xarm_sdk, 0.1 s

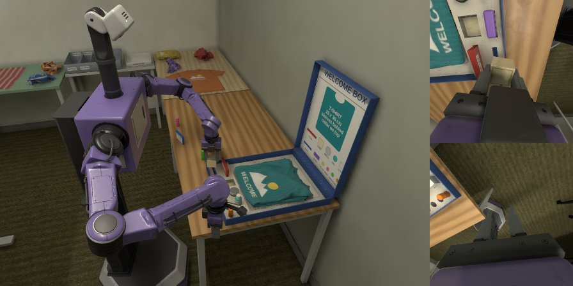R 430 -335 202, 0 0 -100, -10 -99 0, 30. L 409 154 127, 0 0 -100, -100 4 0, 46. Base. Camera 428 -966 1056, 0 80 -59, 100 0 0
right.set_servo_cartesian([430.4, -334.6, 202.5, 179.7, -0.2, -5.9])
right.set_gripper_position(269)
left.set_servo_cartesian([409.4, 153.5, 127.4, 179.8, 0.1, -92.1])
left.set_gripper_position(412)
base.move(0.0, 0.0, 0.0)

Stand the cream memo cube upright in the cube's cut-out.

right.set_servo_cartesian([430.3, -334.6, 202.4, 179.8, -0.2, -5.9])
left.set_servo_cartesian([449.5, 124.4, 127.2, 179.8, 0.1, -85.1])
left.set_gripper_position(385)
base.move(0.1, 0.0, 0.0)
